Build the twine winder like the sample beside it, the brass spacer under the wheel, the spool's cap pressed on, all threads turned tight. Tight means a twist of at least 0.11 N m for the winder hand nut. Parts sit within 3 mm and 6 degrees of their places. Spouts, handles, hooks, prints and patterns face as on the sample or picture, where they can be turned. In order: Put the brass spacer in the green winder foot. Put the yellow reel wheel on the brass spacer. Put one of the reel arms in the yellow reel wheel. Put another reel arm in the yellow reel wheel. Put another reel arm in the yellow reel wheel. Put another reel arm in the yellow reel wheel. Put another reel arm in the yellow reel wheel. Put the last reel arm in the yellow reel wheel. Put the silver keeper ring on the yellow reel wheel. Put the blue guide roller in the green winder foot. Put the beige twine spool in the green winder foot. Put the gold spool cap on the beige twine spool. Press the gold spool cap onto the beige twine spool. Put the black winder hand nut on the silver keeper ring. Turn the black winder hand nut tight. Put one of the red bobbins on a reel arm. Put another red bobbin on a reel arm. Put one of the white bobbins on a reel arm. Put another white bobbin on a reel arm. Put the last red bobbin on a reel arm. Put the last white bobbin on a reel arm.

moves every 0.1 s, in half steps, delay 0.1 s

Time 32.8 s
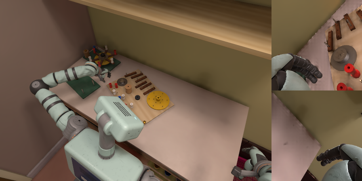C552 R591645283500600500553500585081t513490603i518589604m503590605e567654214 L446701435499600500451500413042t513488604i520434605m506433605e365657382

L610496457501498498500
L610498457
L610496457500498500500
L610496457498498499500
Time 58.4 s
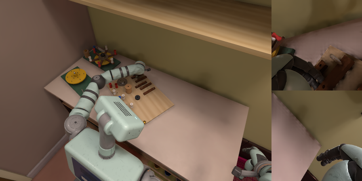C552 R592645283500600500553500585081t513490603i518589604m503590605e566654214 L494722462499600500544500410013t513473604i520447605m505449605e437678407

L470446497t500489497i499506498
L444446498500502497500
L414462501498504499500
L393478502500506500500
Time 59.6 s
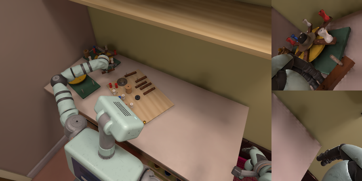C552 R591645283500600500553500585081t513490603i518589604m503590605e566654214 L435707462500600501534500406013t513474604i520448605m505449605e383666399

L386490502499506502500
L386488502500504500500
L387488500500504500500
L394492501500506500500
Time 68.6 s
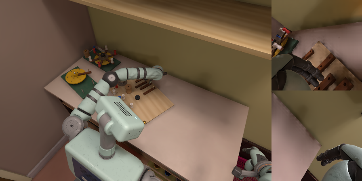C552 R592645283500600500553500585081t513490603i518589604m503590605e566654214 L518713439500600500557500418027t512481604i520441606m506441606e461655393

hold
hold
L497510498
L497522498
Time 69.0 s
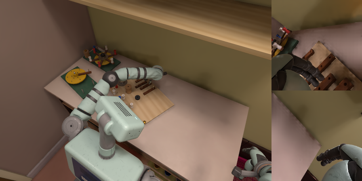C552 R592645283500600500553500585081t513490603i518589604m503590605e566654214 L518713439500600500557500418027t512481604i520441606m506441606e461655393

L498532499
L498538499
L497532498
L497522498
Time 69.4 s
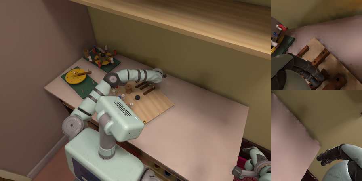C552 R592645283500600500553500585081t513490603i518589604m503590605e566654214 L518720439500600500557500418027t512481604i520441606m506441606e462658393

hold
L496500499
hold
Lm500499500
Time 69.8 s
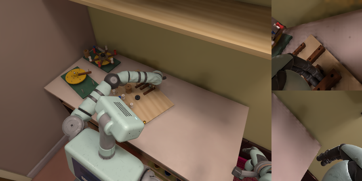C552 R592645283500600500553500585081t513490603i518589604m503590605e566654214 L518723439500600500557501418027t512481604i520441606m506442605e462660394

Lt501497500i500504500m500503500
Lt501495500i500507500m500505500
Lt500495500
Lt500495500i500507499m500505500
Lt500496500i500507499m500505500
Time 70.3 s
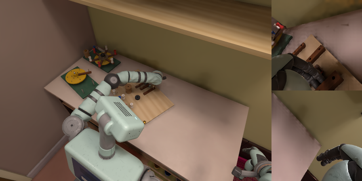C552 R592645283500600500553500585081t513490603i518589604m503590605e566654214 L518723439500600500557501418017t513476605i520447606m506446605e462660394

Lt500498500i500506500m500505500
Lt500497499i500501499m500501499
Lt501492498i499502499m499502499
Lt501487496i499504498m499503498
Lt501486496i499505498m499505498
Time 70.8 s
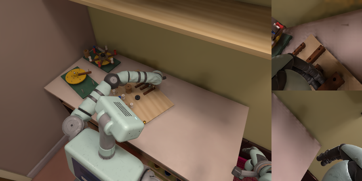C552 R592645283500600500553500585081t513490603i518589604m503590605e566654214 L518723439500600500557500418015t513476605i520450605m506449605e462660394

Li499507498m500506498
hold
hold
hold
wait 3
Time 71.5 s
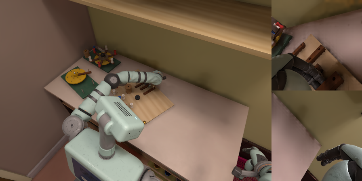C552 R592645283500600500553500585081t513490603i518589604m503590605e566654214 L518723439500600500557500418013t513475604i520450605m505449605e462660394

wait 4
L498496499
L498492499
L497478500
L496462499
L490444497500498500500
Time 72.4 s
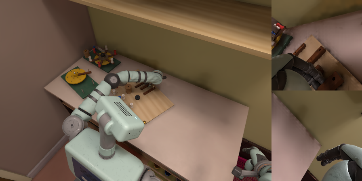C552 R592645283500600500553500585081t513490603i518589604m503590605e566654214 L518721439500600500557500418013t513475604i520450605m505449605e462659393

L478432499500496500500
L452438501500494500500
L425450504500490500500
L404468505500486500500
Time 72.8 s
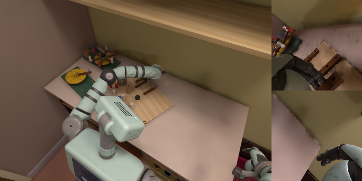C552 R592645283499600500553500585081t513490603i518589604m503590605e566654214 L513709439500600500559500419013t512475604i521450605m505449605e456651394

L390484507499484502500
L384492505497484500500
L384494505497484500500
L384494505499484502500
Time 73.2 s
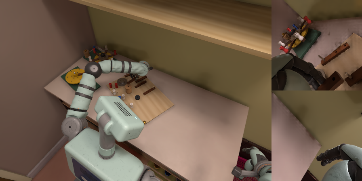C552 R592645283499600500553500585081t513490603i518589604m503590605e566654214 L490705440500600500567500426013t512475604i521450605m505449605e437641398

L382492507499484502500
L382494507499484502500
L382494507499482502500
L382494507499482502500
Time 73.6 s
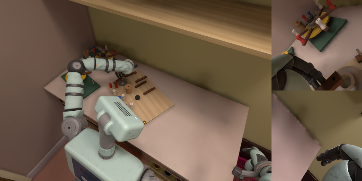C552 R592645283499600500553500585081t513490603i518589604m503590605e566654214 L465703441501600500576500434013t512475604i521450605m505449605e415638398

L384494505500484500500
L384494505502484501500
L382494507500484503500
L382494507499484502500
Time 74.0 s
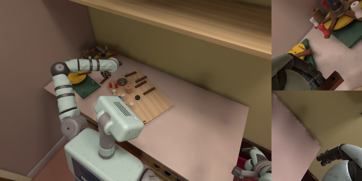C552 R591645283499600500553500585081t513490603i518589604m503590605e566654214 L440702442501600501583500444013t512475604i521450606m505449605e394639394

L385494506499484502500e421540476
L385494506499484502500
L382494507500482503500
L384492505500482503500
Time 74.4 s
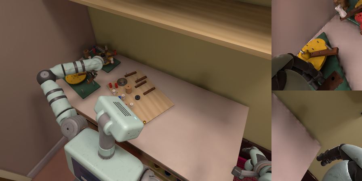C552 R591645283500600500553500585081t513490603i518589604m503590605e566654214 L414701443501600500589499455013t512475604i521450606m505449605e375647387

L384494505499484502500t503488496m500506497
L385494506500484503500
L389498504500484503500
L408514503502488501500
